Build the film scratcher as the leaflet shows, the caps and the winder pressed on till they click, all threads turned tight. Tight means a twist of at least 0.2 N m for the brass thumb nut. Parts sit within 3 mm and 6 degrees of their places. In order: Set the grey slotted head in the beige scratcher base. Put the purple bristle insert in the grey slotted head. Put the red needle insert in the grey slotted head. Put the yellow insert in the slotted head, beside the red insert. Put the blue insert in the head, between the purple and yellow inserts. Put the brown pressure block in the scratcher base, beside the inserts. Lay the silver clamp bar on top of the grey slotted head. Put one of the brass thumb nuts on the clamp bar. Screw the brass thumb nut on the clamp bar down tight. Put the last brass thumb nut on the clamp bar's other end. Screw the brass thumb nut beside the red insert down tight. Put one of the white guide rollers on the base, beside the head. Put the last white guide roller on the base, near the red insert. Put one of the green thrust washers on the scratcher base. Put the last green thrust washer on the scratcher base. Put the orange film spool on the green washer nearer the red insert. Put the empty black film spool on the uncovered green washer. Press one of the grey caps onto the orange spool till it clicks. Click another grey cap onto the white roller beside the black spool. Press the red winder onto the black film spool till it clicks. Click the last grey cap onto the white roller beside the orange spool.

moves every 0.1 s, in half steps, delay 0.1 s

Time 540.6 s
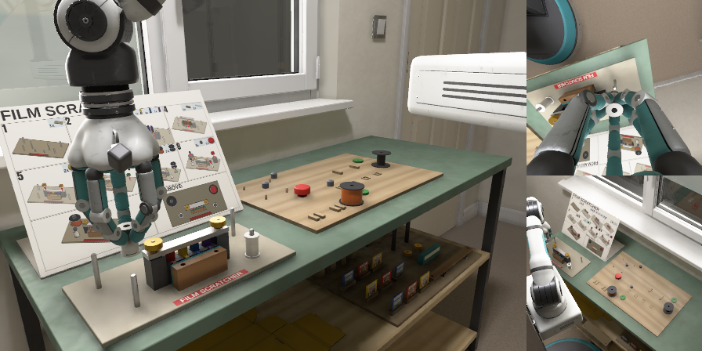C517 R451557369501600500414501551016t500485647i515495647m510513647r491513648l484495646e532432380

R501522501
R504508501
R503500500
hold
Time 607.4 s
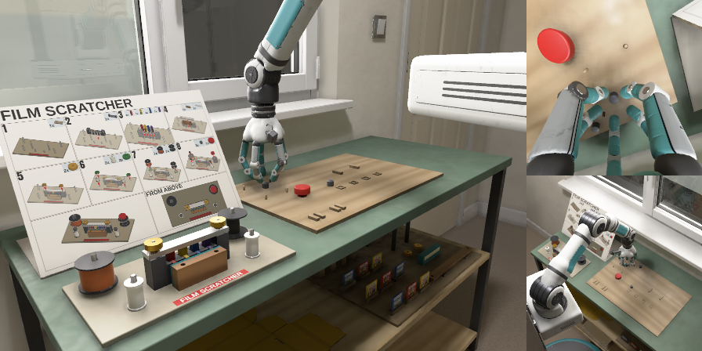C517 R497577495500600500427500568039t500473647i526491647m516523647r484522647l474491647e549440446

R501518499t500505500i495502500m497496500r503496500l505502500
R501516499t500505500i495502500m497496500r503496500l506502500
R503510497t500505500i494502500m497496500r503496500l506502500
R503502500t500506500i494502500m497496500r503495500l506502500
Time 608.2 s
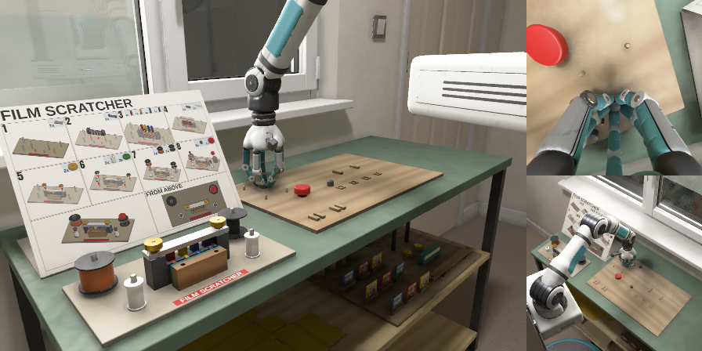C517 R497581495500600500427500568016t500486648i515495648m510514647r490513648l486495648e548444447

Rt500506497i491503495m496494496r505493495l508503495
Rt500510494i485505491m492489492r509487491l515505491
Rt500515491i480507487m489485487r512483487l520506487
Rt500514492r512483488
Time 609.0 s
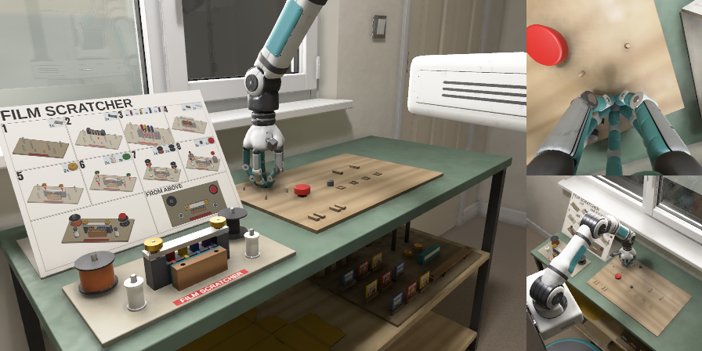C517 R497581495500600500427500568013t500487647i513496647m509512646r491512647l487496647e548444447

R504478498
R503476500
R501478499
R500484500
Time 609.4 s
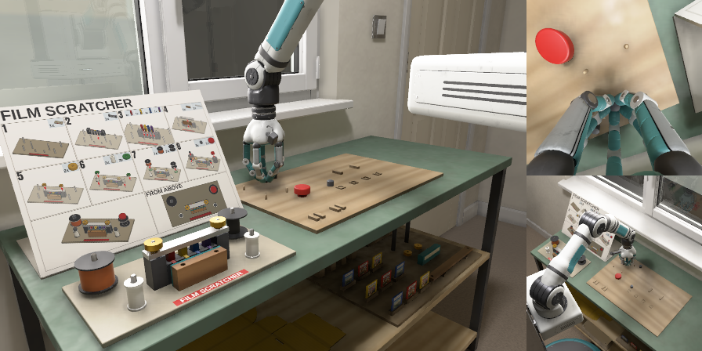C517 R497577495500600500427500568013t500487647i513496647m509512646r491512647l487496647e549441446

hold
hold
hold
R504484498
R503466494500498500500
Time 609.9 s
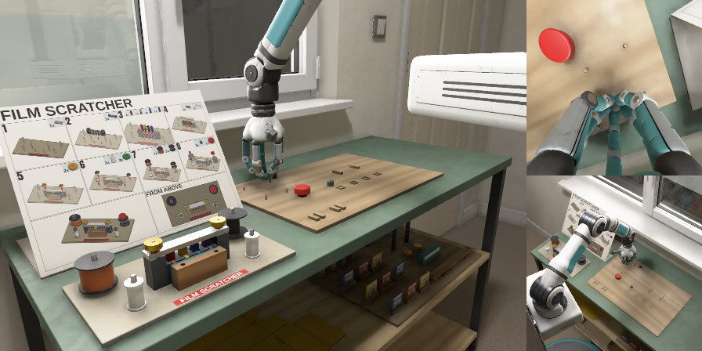C517 R497575495500600500427500568013t500487647i513496647m509512646r491512647l487496647e549440446

R499440483500496500500
R495418466500494500500
R488414441500492500500
R484426416500488500500
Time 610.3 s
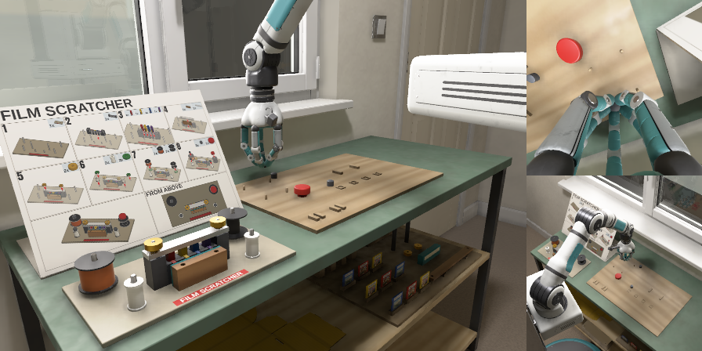C517 R496564491500600500425500566013t500487647i513496647m509512646r491512647l487496647e552431441

R476452395499484499500
R469476381499480499500
R463490376500478500500
R458496376500478500500
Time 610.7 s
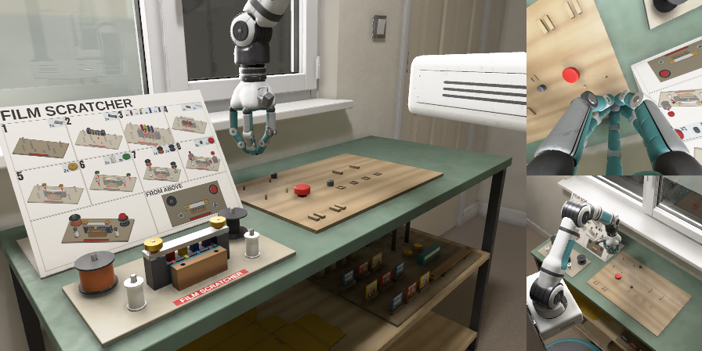C517 R491553470500600500418500557013t500487647i513496647m509512646r491512647l487496647e552420428

R453498378497480500500
R449498380497480500500
R445498381499478501500
R441498383500478500500
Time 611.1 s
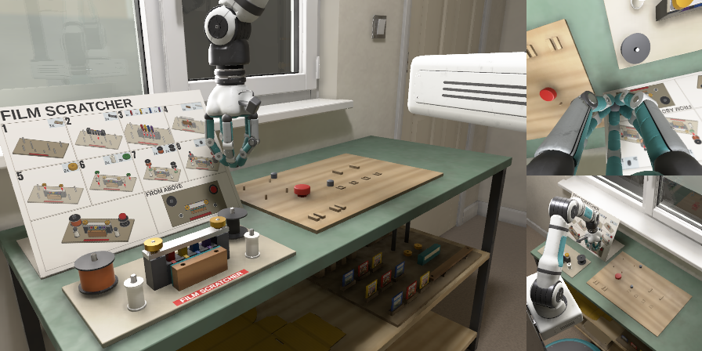C517 R480553443500600500410500543013t500487647i513496647m509512646r491512647l487496647e547418415

R436498386500478500500
R432498391499478501500
R427498392499480501500
R423498394499480501500
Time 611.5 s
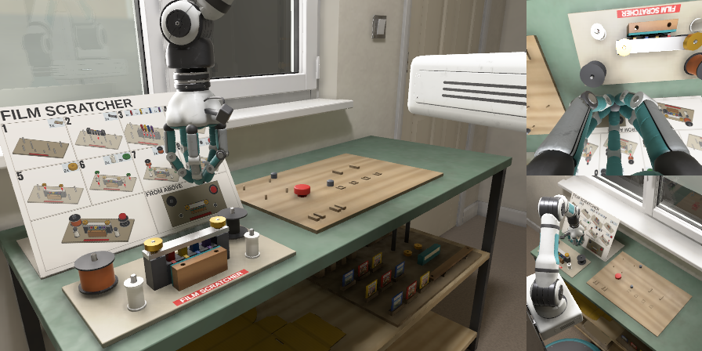C517 R466553418500600501404500527013t500487647i513496647m509512646r491512647l487496647e540421403

R419498398499478501500
R418498403499478501500
R421498411499482501500
R428502425499484501500
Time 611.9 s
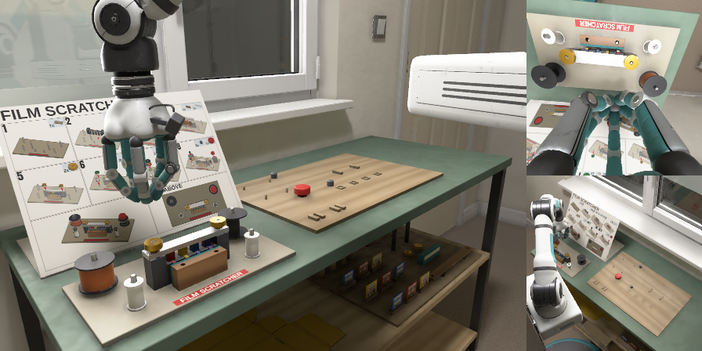C517 R448553396500600500401500512013t500487647i513496647m509512646r491512647l487496647e532432393

R443514444499488501500
R461528460499490501500
R479542479i480505487
R494548492
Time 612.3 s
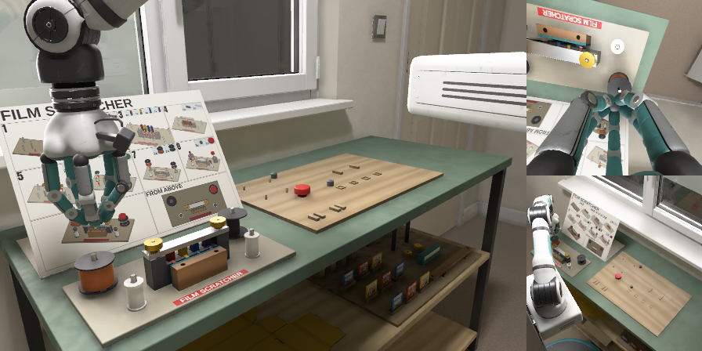C517 R435556383501600500400501502013t500487647i513496647m509512646r491512647l487496647e525445387

R500540497
R501524499
hold
R503500500
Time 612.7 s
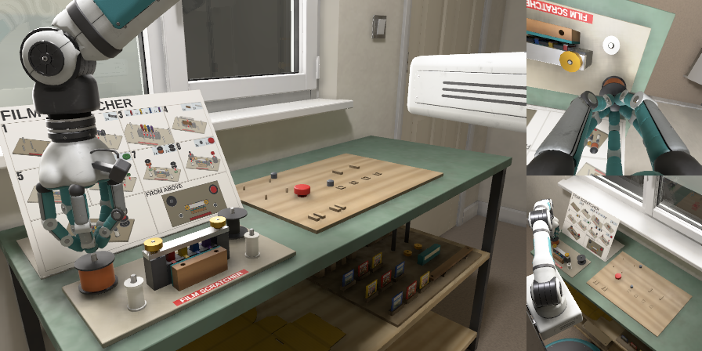C517 R433565382500600500400500501013t500487647i513496647m509512646r491512647l487496647e523452386

hold
hold
R503500500
R503504500
R503506500
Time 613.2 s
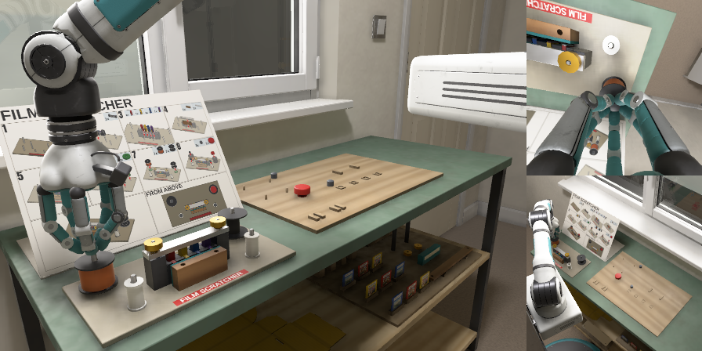C517 R433566382500600500400500501013t500487647i513496647m509512646r491512647l487496647e523452386

R503506500
R503504500
R501504501
R503504500
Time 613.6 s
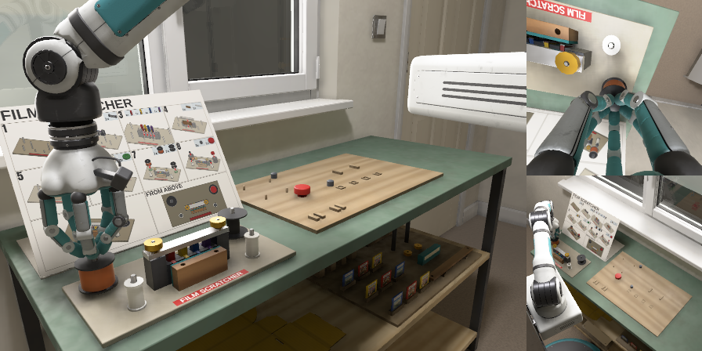C517 R433567382500600500400500501013t500487647i513496647m509512646r491512647l487496647e523453386

hold
hold
hold
R503500500
R503504500
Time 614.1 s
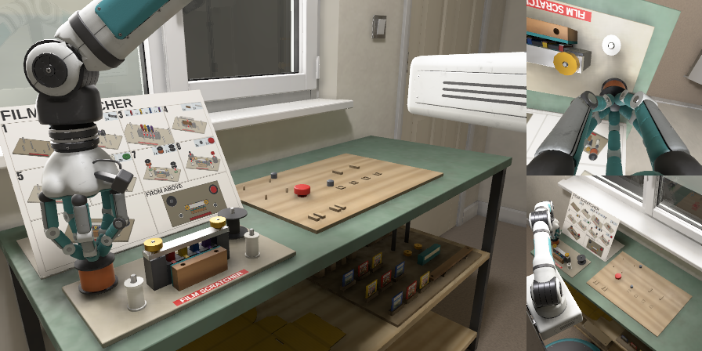C517 R434568382500600500400500501013t500487647i513496647m509512646r491512647l487496647e522454386

R503506500
R501506499
R503510500
R503512500
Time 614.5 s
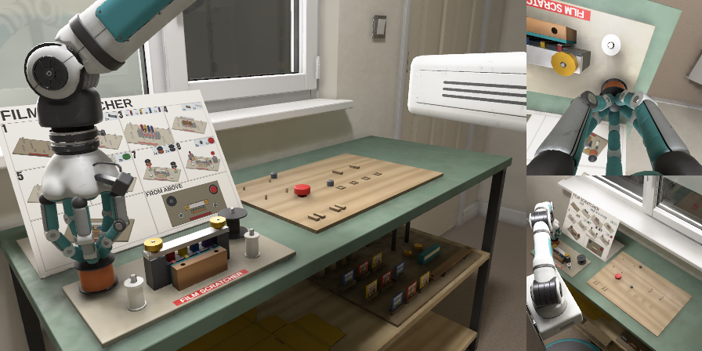C517 R433569382500600500400500501013t500487647i513496647m509512646r491512647l487496647e522455386

R503512500
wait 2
R503506500
R503500500
R503496500
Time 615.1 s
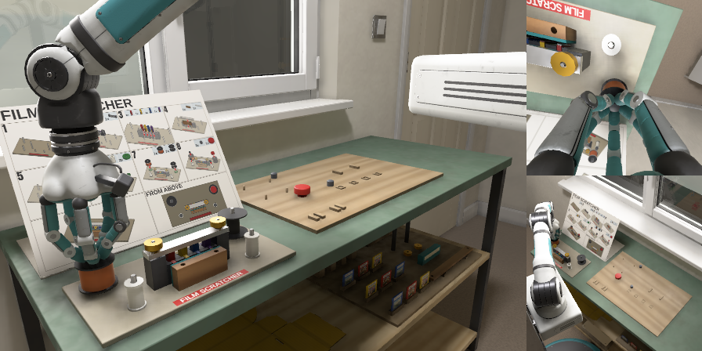C517 R433569382500600500400500501012t500487647i513496647m509512646r491512647l487496647e522455386

R503492500
hold
R501492499
hold
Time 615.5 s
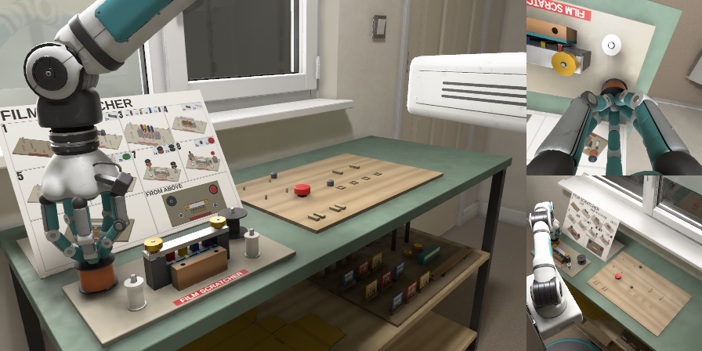C517 R433569382500600500400500501013t500487647i513496647m509512646r491512647l487496647e522455386

hold
R503494500t500507497i490503495m495493496r506491495l510503495
R503498500t500501500i499500500m500499500r500499500l501500500
Rt500499500i501500500m500501500r500501500l499500500
Rm500501499r500501499
Rt500499499i500500499m500501499r500501499l500500499
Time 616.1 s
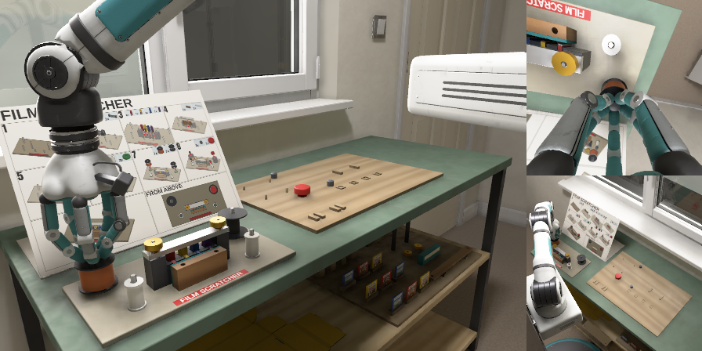C517 R433569382500600500400500501016t500485648i515495648m510514647r490513648l485495648e522454386

Ri501500499m501501499r499501499l499500499
Rt500495499i505498499m503503500r497504500l495498499
Rt500493499i507497499m504505500r497505500l492497499
Rt500494500i506498500r498503500l494498500
Ri503499501m501502501
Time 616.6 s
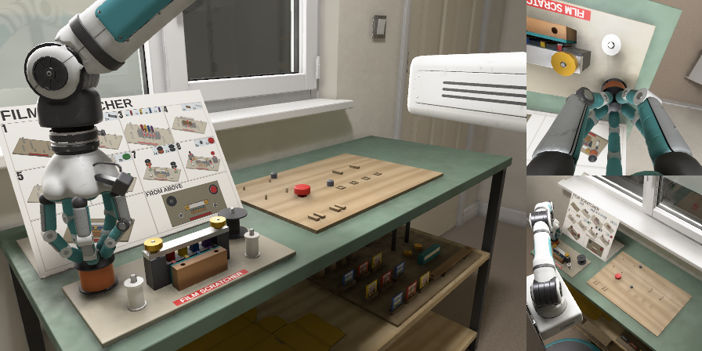C517 R433569382500600500400500501024t500481646i518494646m512516646r488517647l482494646e522455386

Rl500500501
Rm499499500
Rl501500500
hold
Ri499500499
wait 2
R501484499t500497500i504499500m502503500r498503500l496499500
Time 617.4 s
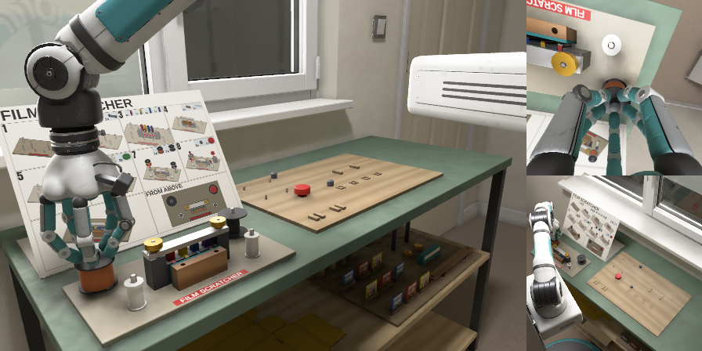C517 R433569382500600500400500501028t500478647i520493646m513518646r487518647l479493647e522455386

R503468500t500493500i507498500m504505500r496506500l493498500
R506446503
R512432508
R527440521
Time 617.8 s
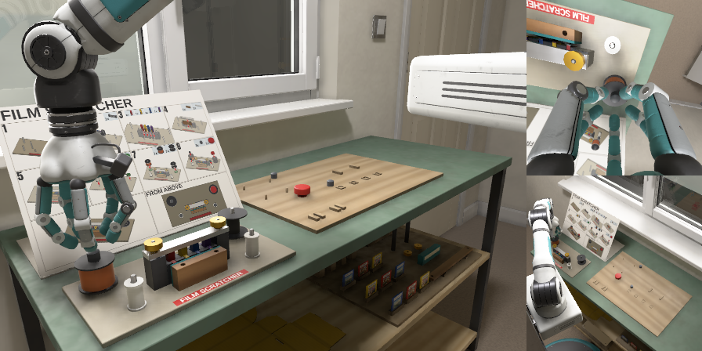C517 R434561382500600500400500501040t500471647i526491646m516522646r484523647l474491647e524450386

R545462537
R563482559
R578492575
R587496586
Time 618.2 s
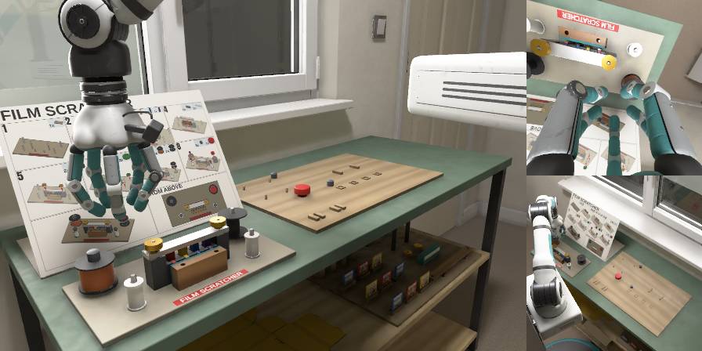C517 R444554392500600500400500501042t500471647i527491646m517523646r483524647l473491647e529436390

R589498593
R586498599
R585498603
R580498606
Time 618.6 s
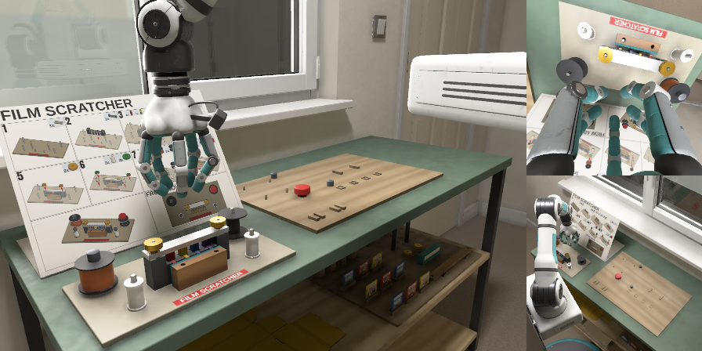C517 R463554413499600499400499501042t500471647i527491646m517523646r483524647l473491647e538424400

R575498608
R571498609
R569498612
R563498615
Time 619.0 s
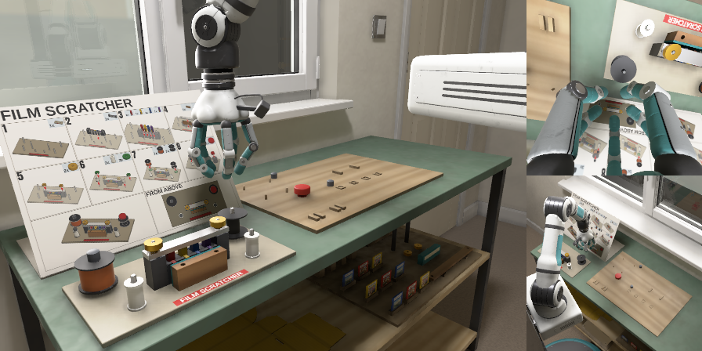C517 R479554437500600499400500501042t500471647i527491646m517523646r483524647l473491647e545418411

R559496617
R555498619
R551498620
R545500624
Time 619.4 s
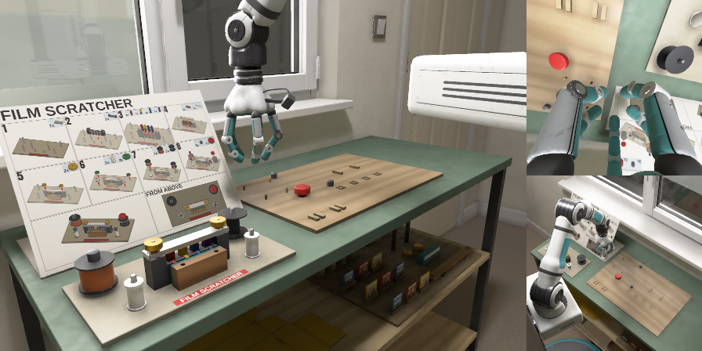C517 R491554463500600499400500501042t500471647i527491646m517523646r483524647l473491647e551418424

R542504624
R537518624
R531532624
R525552619
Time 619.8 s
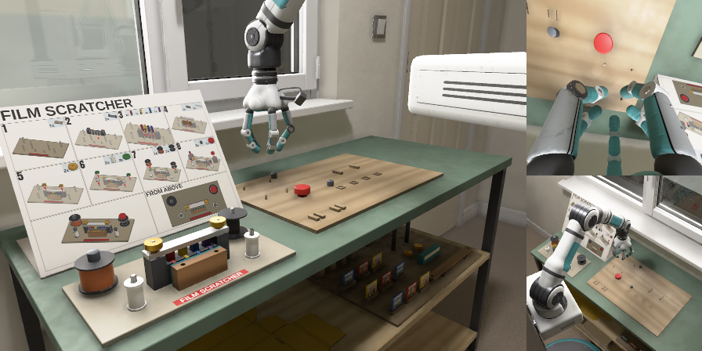C517 R499557490500600499400500501042t500471647i527491646m517523646r483524647l473491647e555424437

R522566608503500500500
R516568587
R512560562
R506542535
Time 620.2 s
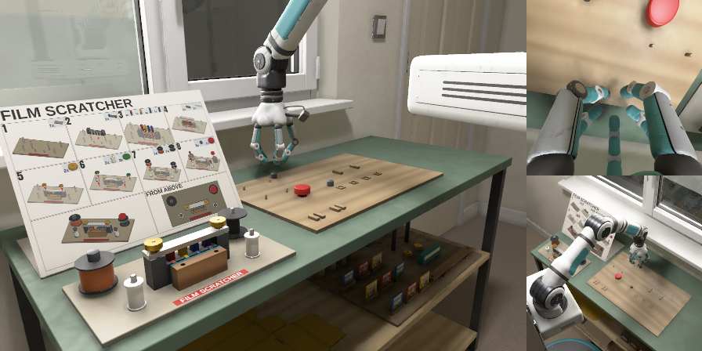C517 R503571512500600499400500501042t500471647i527491646m517523646r483524647l472491647e555441451

R501524514
R500508503
R501502499
hold
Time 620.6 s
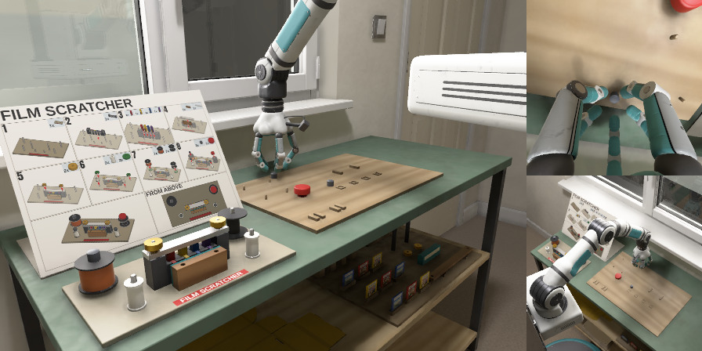C517 R504576516500600500400500501042t500471647i527491646m517523646r483524647l472491647e554448455

hold
R503504497t500502500i499501500m499499500r501498500l502501500
R504510498t500505500i496502500m497497500r503496500l505502500
R503516500t500505500r503496500l505502500
R501518499t500505500i496501500m497496500r503496500l506502500
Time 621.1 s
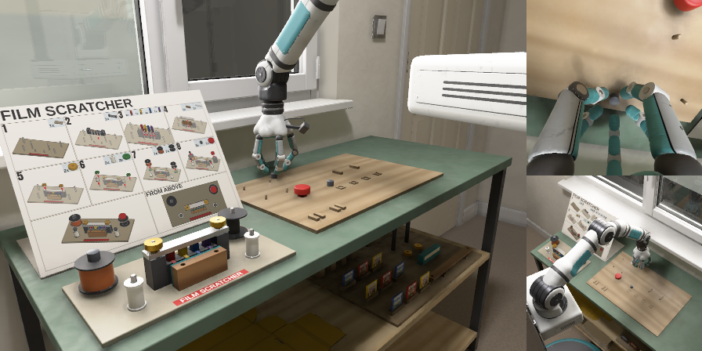C517 R504578516500600500400500501036t500474647i525492646m515521646r485521647l475492647e554449455

R501516499t500505500i496501500m498496500r503496500l506502500
R501508499t500505500i496501500m498496500r503496500l506502500
R503502500t500505500i496501500m497496500r503495500l506502500
Rt500505500i495501500m497496500r503495500l506502499
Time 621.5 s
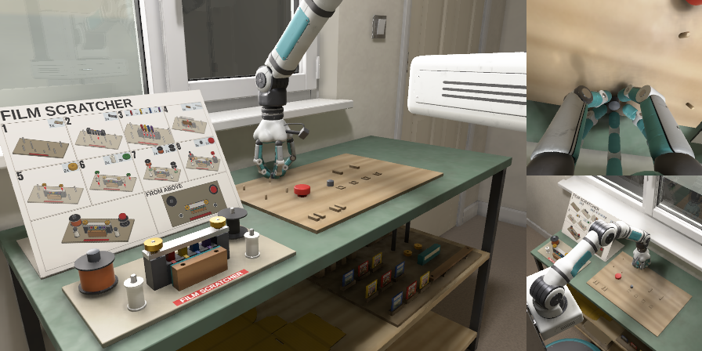C517 R503581515500600500400500501025t500480647i521493647m513517647r488517647l482494647e553452456

Rt500505500i495501500m497496500r503495500l506502499
Rt500505500i495502500m497496500r504495500l506502500
Rt500505500i495502500m497496500r504495500l505501500
Rt500501499i499501499m499498499r502498499l502500499
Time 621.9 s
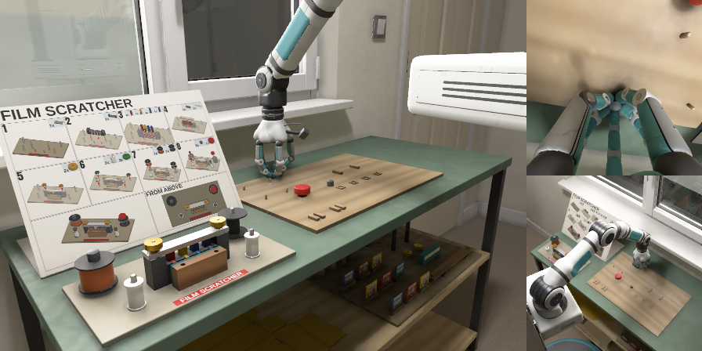C517 R503581516500600500400500501015t500485647i517494647m510514647r491512648l487496648e553452456

Rt500506496i492503495m495493495r505493494l508503494
Rt500511493i486505491m491487490r509487490l514505490
Rt500514492i482506489m488484488r511484488l518506488
Rr511485489
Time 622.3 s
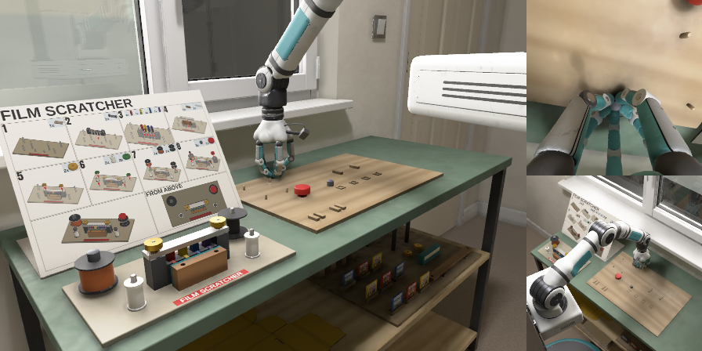C517 R503581516500600500400500501013t500486646i515495646m510513646r492511647l488496646e553452456

R501494499m489485489r511486489
R501492499t500512493
R503486500i483505490
R503478500
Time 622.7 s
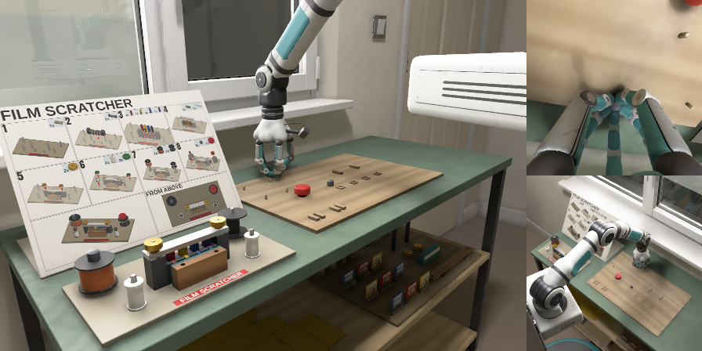C517 R503580515500600500400500501012t500486646i515495646m509513646r492510646l489496646e554451455

R503474500
R503476497
R503486497
hold
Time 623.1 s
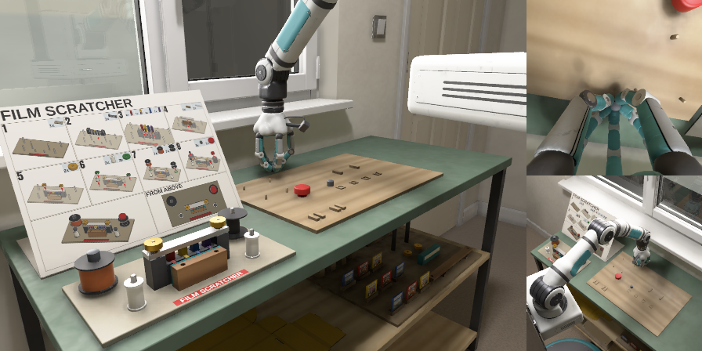C517 R503576515500600500400500501012t500486646i515495646m509513646r492510646l489496646e554448455

R503498500
hold
R503494497
R501484490
R499468480
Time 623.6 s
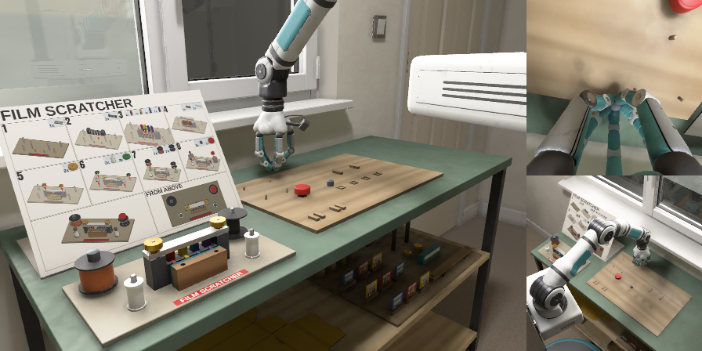C517 R504575515500600500400500501012t500486646i515495646m509513646r492510646l489496646e554448455

R496440456500498500500
R495416431
R492412404500498500500r512487490
R489426386500496500500
